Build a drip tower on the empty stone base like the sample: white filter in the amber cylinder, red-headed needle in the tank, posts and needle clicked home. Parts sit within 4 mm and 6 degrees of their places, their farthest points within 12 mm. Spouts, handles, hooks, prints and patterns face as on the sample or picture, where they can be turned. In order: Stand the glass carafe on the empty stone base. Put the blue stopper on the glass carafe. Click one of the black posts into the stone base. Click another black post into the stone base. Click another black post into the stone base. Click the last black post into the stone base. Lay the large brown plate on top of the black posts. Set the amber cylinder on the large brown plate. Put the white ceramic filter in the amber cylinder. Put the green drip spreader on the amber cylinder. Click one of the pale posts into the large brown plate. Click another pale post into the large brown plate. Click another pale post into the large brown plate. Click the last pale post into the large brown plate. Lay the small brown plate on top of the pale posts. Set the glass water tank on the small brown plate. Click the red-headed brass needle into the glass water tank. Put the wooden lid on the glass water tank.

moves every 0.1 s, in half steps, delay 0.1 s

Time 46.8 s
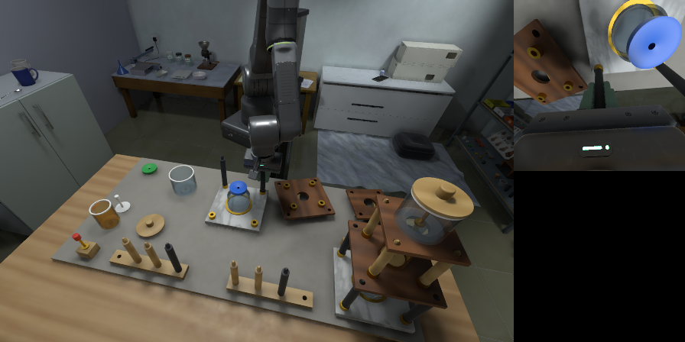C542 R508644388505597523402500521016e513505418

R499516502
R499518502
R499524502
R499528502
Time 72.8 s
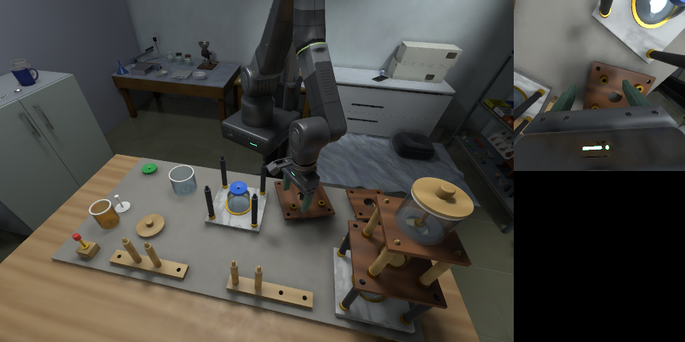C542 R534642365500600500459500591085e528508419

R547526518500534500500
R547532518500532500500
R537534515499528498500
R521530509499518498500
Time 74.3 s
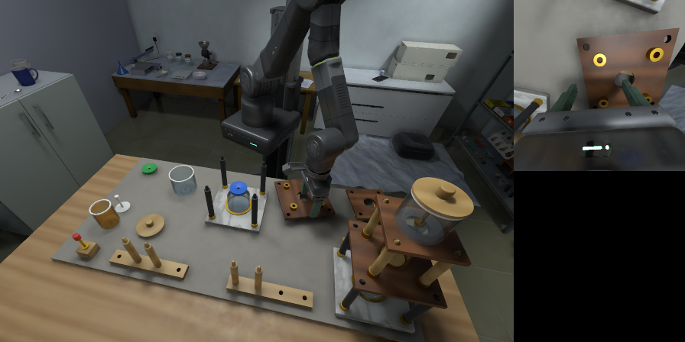C542 R544651368500600500486500599085e537513416

R499506502
R499514502
R501522502
R501528502
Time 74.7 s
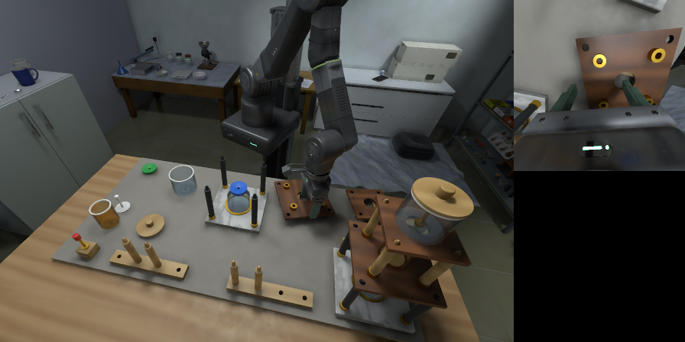C542 R544653368500600500486500599085e538514415

R499526502
R499516502
R499508502
hold
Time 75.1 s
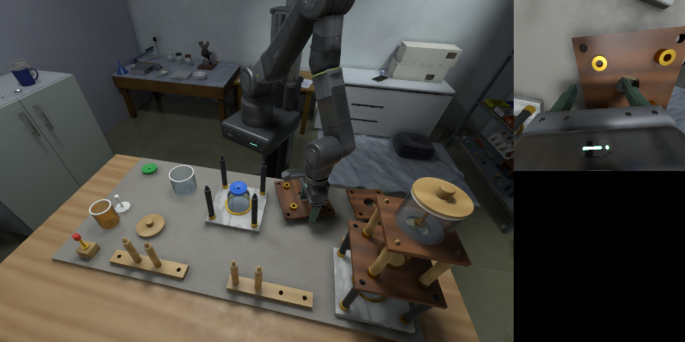C542 R544658368500600500486500599085e539518412

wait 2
R498498501500500500460
R498498501500500500460
R501498502500500500460
R501498502
R499498502500500500460
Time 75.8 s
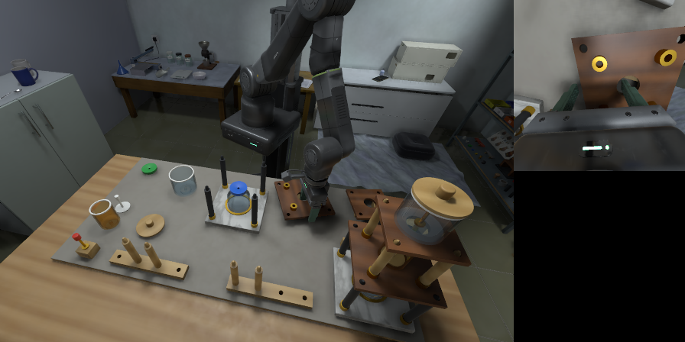C542 R544658368500600500486500599063e539518412

R498498501500500500490
R498492501500498500490
R498482501500496500490
R499462502500494500500
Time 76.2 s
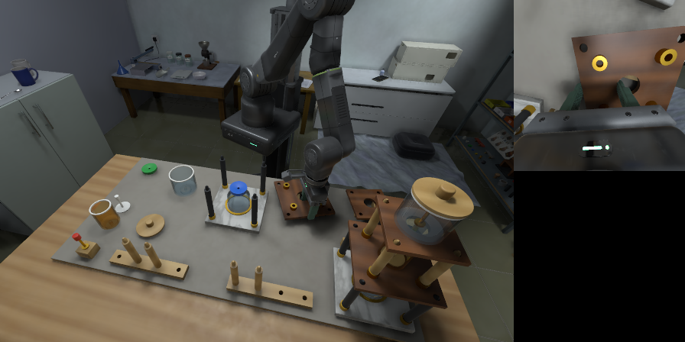C542 R544657368500600500484500599063e539517413

R499440502500488500500
R499416502500482500500
R499400502502476499500
R496392501502470499500
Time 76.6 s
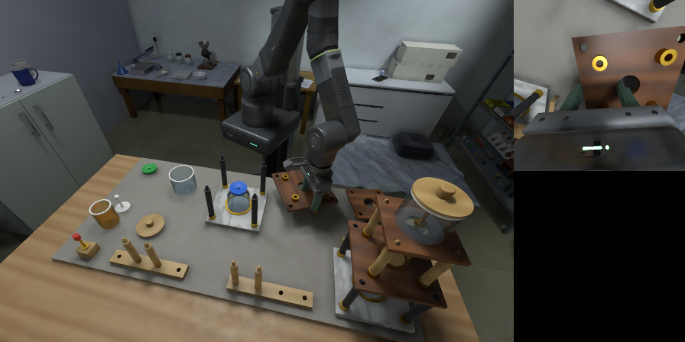C542 R544641368500600500472500596063e533507422

R494390502500466500500
R492392502500466500500
R492394502500464500500
R488398501500464500500
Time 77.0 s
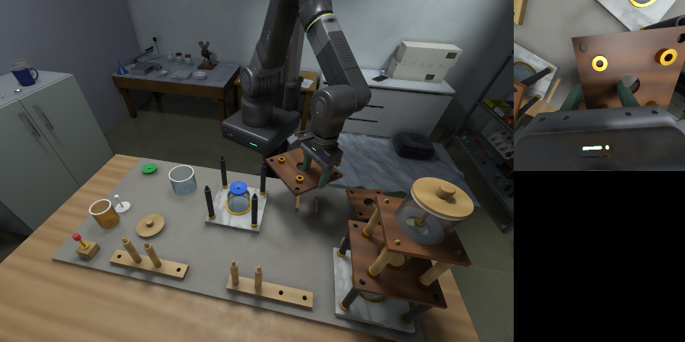C542 R543618368500600499448501585063e525497436

R484398502500464500500
R476408504502466501500
R472424504501470502500
R464450504500474500500
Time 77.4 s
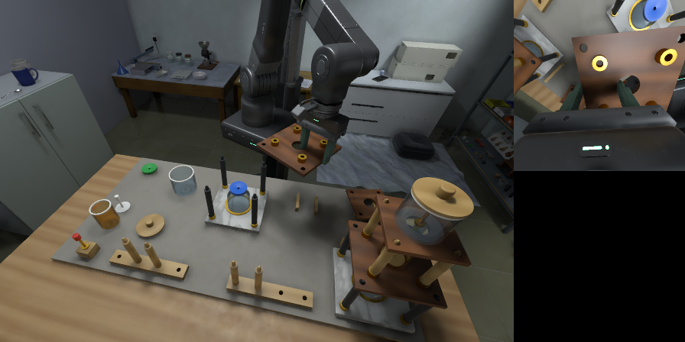C542 R538599369500600500428500569063e519492446

R455476504500478500500
R441502504500478500500
R425518506501472502500
R409528508501468502500
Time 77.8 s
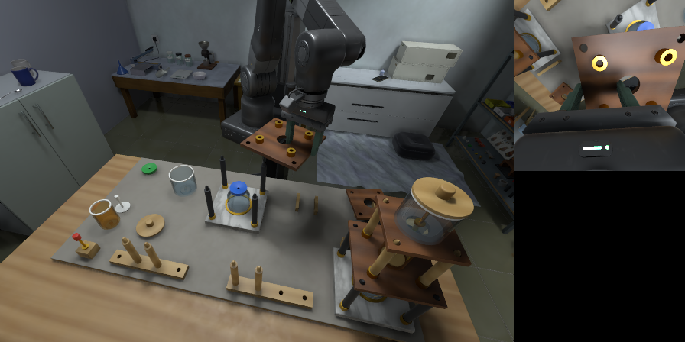C542 R526598369501600499416501554063e514491448

R401530509501466502500
R403536510501468502500
R413544507501472502500
R431552507501476502500
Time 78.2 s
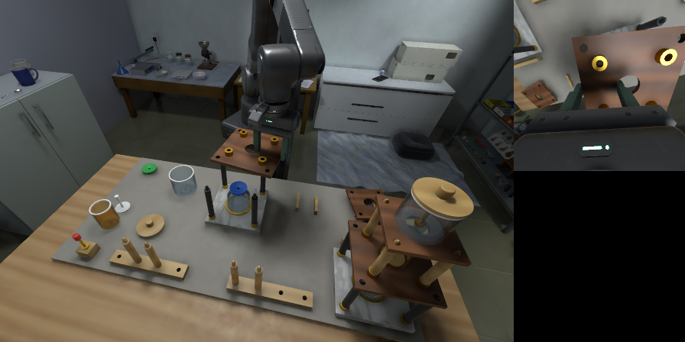C542 R506606371501600499406501533063e509491445

R454558505501480502500
R474554505501484502500
R488542503500490500500
R497522503
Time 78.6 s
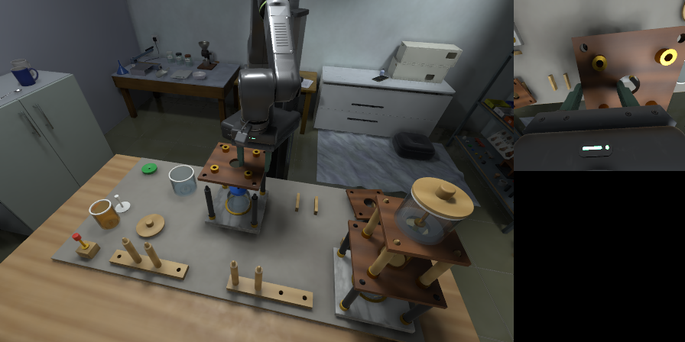C542 R499617371501600500402501521063e508494437

R499508502
hold
R501496502499498502500
R501496502
